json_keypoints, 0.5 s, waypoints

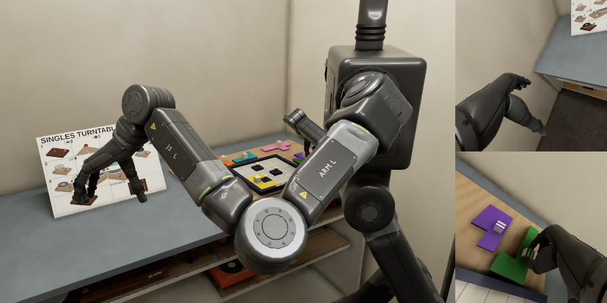R 62 -566 57, 0 0 -100, -83 -56 0, 8, tips 15 30 124, 16 61 126, 7 44 68, -10 40 60, -21 40 55. L 513 313 332, 0 0 -100, -100 0 0, 96, tips 15 12 123, 21 -106 124, 4 -106 125, -13 -107 122, -28 -104 102. Base. Camera 164 901 680, 17 -91 -38, -98 -17 -4
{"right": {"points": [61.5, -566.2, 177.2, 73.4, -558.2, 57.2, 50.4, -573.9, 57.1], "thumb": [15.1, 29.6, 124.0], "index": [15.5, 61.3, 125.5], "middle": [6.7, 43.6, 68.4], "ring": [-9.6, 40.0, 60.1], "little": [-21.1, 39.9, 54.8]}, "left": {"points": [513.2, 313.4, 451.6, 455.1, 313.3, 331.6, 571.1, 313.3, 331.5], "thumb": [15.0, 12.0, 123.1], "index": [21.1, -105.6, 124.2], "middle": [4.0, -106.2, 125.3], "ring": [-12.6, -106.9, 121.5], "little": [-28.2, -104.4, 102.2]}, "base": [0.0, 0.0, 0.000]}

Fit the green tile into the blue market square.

{"right": {"points": [88.8, -553.5, 219.0, 94.0, -544.6, 99.1, 84.4, -562.1, 99.0], "thumb": [16.2, 43.4, 120.1], "index": [17.7, 47.6, 121.1], "middle": [6.7, 43.7, 62.9], "ring": [-10.5, 41.8, 56.8], "little": [-21.3, 41.3, 51.8]}, "left": {"points": [513.0, 313.5, 451.7, 455.0, 313.3, 331.7, 571.0, 313.3, 331.7]}, "base": [-0.1, -0.2, 0.000]}
